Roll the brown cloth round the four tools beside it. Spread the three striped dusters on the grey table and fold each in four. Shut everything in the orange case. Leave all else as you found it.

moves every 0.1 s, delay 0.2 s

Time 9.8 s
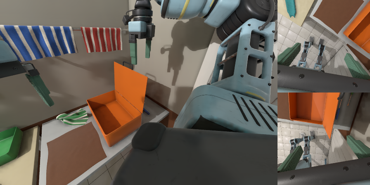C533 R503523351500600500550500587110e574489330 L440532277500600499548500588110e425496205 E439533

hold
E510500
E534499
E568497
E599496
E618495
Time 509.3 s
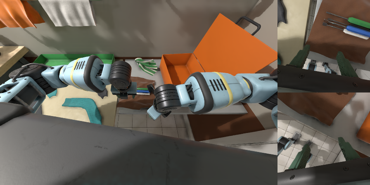C557 R524613294501598519572486568074e598546285 L482610315496598519600505494071e408561306 E509557

R500500502504492498500 L496501496504518504500
R499500503504491498503 L496500496504518505504
R499501503504491498500 L497501496503517505500
R499500502504491498503 L497500497503517504503
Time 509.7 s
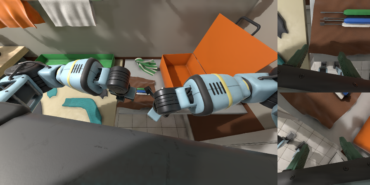C557 R523614295501597525562480576080e597545286 L481610314496597525594512468079e406558306 E509557

R499500502504491498500e498494502 L497500497504517504500
R499500503504491498503 L497501496504518504504
R499502503504492497500 L497502496504517505500
R499502503505492497503 L497503495504516506500
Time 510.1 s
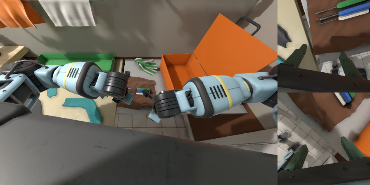C557 R523614296500595531551474582086e597543286 L479610312497595531582520446086e405557306 E509557

R499504504506491496500 L496505495505516507500
R499506504507491496500 L496507495506516507505e502496502
R498507504507491495500 L497509494506516508500
R498507504507491495505 L497509494506515509500
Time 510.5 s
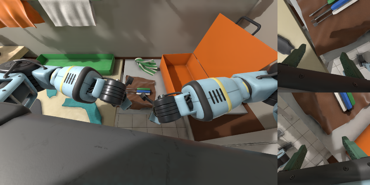C557 R522615298500592538538465585089e595543287 L478612310497592538563531429091e405555307 E509557

R499507505507491495500 L496509494506514509500
R499507504507491495500 L496509494506515508505
R498506504506491495500 L497509494506515508500
R498507504506491495505 L497509494507515509500
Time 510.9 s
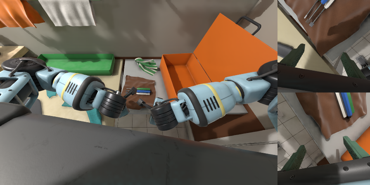C557 R522618299501588548523453585094e591544288 L476616307496588547541545421096e407556307 E509557

R498507504507491495500 L497509495507515509500
R498507504507491495500 L498509495506514508504
R499508504506492496500 L498511495505512507500
R499510503506494497500 L498513496505510506500e508502502
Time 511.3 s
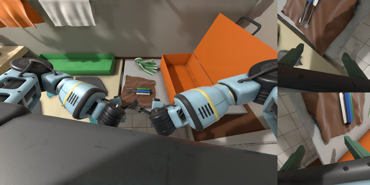C557 R521621301500583556508444582099e588545290 L475619305497582557516556419100e411557308 E509557

R499512502504496498500 L499514498504506503500
R499514502503498499500 L500516500503503501500
R500515501 L499517501502501501500
R500513501502500500500e495508500 L500515501
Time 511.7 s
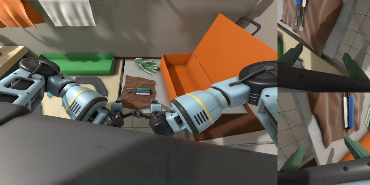C557 R521626302498578562499438578099e586548290 L474625304499578562502562422100e413560308 E509557

R500511501502500500500 L500512501501500500500
R500507501 L500508501
L500504500
hold
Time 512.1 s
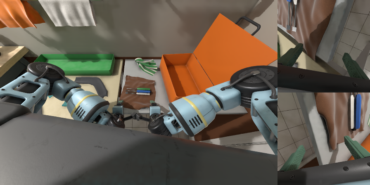C557 R521632303499577564498436577099e584552290 L474631304499577564501564423100e414563308 E509557

L500500500
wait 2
R500502499 L500502501501500500500
R501503498 L500503502
R501504498 L500504502
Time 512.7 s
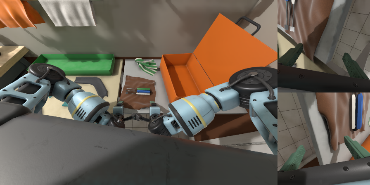C557 R521632303498577564499436577099e584552290 L474632304499577564501564423100e414563308 E509557

R501504498 L500505502
R500504497 L500505502
R500503498 L500503502
L500502501
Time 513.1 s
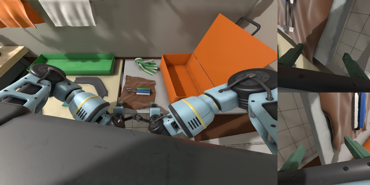C557 R521634302499577564499436577099e584553289 L474634305499576565501565424100e414564307 E509557

hold
R500500499
hold
hold
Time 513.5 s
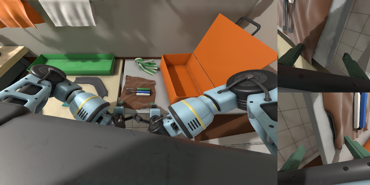C557 R521634302499577564499436577099e584554289 L474635306499576565501565424100e414564307 E509557

R500501500
R500502500
R500503500
R500503500
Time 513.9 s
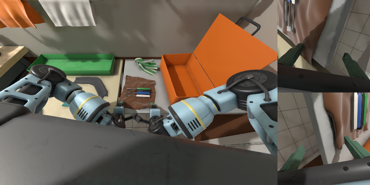C557 R521635301499577564499436577099e584554289 L474635306499576565501565424100e414564307 E509557

R500502500
R500502500
R500503500
R500503500
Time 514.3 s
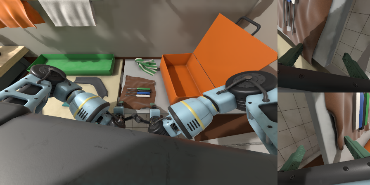C557 R521636301499577564499436577099e584555289 L474635306499576565501565424100e414564307 E509557

R500503500
R500503500
R500500500
hold
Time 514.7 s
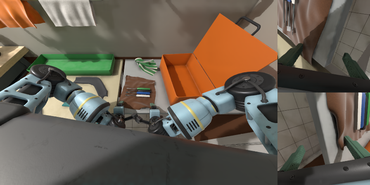C557 R521637302498576564499436576099e584556289 L474635306499576565501565424100e414564307 E509557

hold
hold
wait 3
L500501500
L500502500
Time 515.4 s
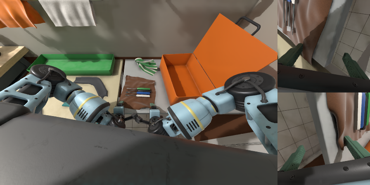C557 R521637301499577564499436577099e584556289 L474635306499576565501565424100e414564307 E509557

L500503500
L500503500
L500503500
L500503500
